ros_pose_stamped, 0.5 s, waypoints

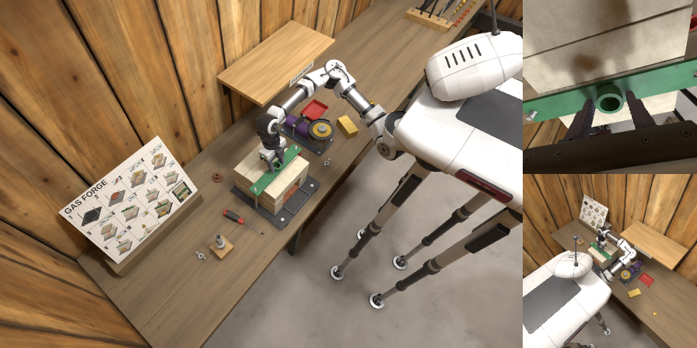R 567 301 198, -23 0 -97, -3 -100 0, 50. Base. Camera 150 869 1252, 35 -40 -85, -76 -64 -1
pose: {position: {x: 0.5668, y: 0.3008, z: 0.1979}, orientation: {x: 0.993, y: -0.014, z: -0.116, w: 0.001}}
gripper: {position: 0.0498}
base: {forward: 0.0000, left: 0.0000, turn_left: 0.000}

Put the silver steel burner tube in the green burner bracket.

pose: {position: {x: 0.6030, y: 0.3008, z: 0.2268}, orientation: {x: 0.995, y: -0.002, z: -0.096, w: 0.000}}
gripper: {position: 0.0468}
base: {forward: 0.0001, left: 0.0000, turn_left: 0.000}
